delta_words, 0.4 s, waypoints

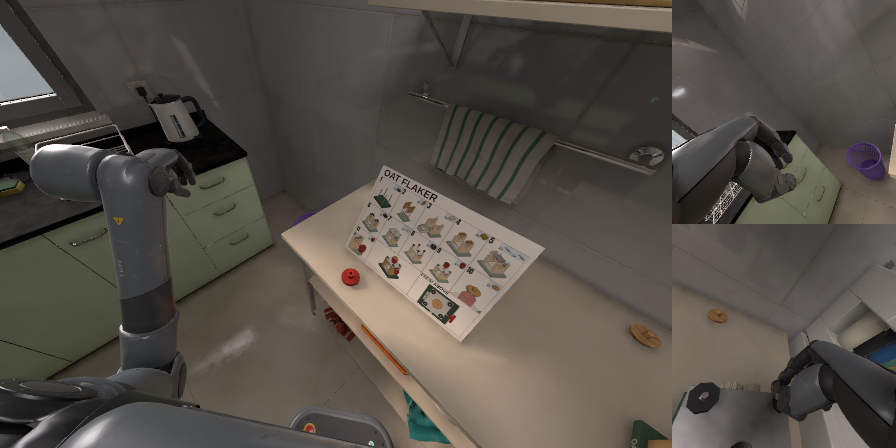R 688 492 -77, 1 100 0, 96 -1 27, 0, tips 30 49 116, 24 53 122, 6 45 64, -14 43 56. L -345 332 430, -5 94 33, 9 34 -94, 14, tips 16 -31 123, 25 -62 124, 6 -62 124, -13 -40 66. Base. Camera 648, 0 73 68, 100 0 0

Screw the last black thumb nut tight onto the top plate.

R left 2 up 2 near 6 cw 5t490504499i499488491m500500505r500499505 L left 1 up 1 near 2 tipaway 0 open 1t500501500i500500500m500500500r500500500
